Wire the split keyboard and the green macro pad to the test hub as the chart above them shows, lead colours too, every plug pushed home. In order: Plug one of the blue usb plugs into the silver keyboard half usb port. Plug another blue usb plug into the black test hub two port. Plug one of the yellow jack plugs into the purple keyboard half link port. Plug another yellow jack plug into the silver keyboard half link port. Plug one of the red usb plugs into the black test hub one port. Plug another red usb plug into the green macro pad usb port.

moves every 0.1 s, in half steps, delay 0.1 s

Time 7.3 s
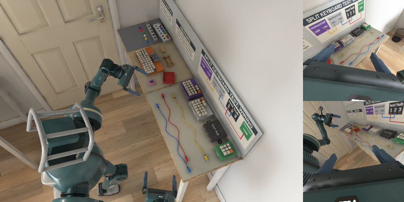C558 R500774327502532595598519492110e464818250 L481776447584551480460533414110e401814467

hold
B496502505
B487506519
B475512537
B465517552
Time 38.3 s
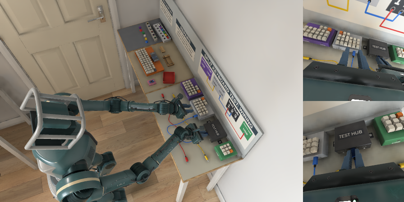C558 R568846407571565528536501407012e474814340 L548823437576557531538499407026e437815439

L493500506500494500500
R498496499 L488498510499490502500
R494482498 L480496518499486502500
R493464495500502500500 L477492521499480502500
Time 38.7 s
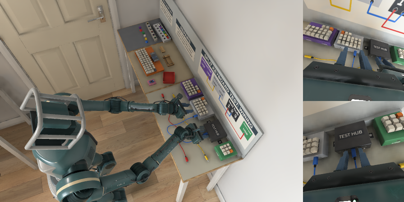C558 R568845407571565528536501407035e474814339 L546823439574558535543499410035e437815439

R491446486500506500500 L468494526497476501500
R489436474500512500500 L466492528497474501500
R487444456500522500500 L465494529499474502500
R487460444500532500500 L466492528499474504500
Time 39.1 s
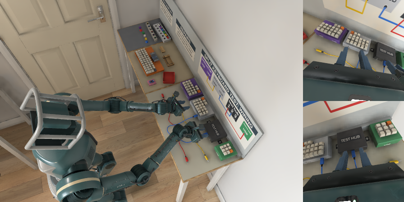C558 R565833403573564523530501404035e475816336 L540822444566559546558499418035e436816440

R488474437498536499500 L465494529499472504500
R486478435498538499500 L463492529499472502500
R486478435500538500500 L463492529499474502500
R486478435500536500500 L463492529497474501500
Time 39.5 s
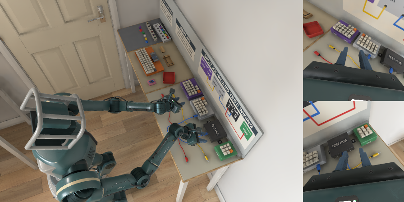C558 R562827390577564503504500400035e474818334 L532820450555561557573499431035e436816440

R486480437500536500500 L463492529497472503500
R484480436500536500500 L464494527499472504500
R484480436497536501500 L464494527499474502500
R486478435497536501500e501498503 L464492527499474502500
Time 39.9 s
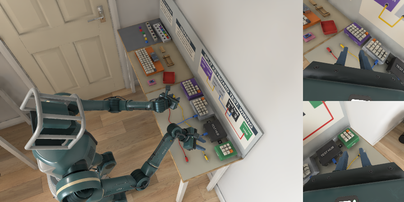C558 R559823376575564483477501403035e475819332 L524819456542562566585499447035e436816440

R485478439500536500500 L467492526499476504500
R484480442500534500500 L472494522499478502500
R488484453498528499500 L476496517499482502500
R491488467498520499500 L482496512499488502500
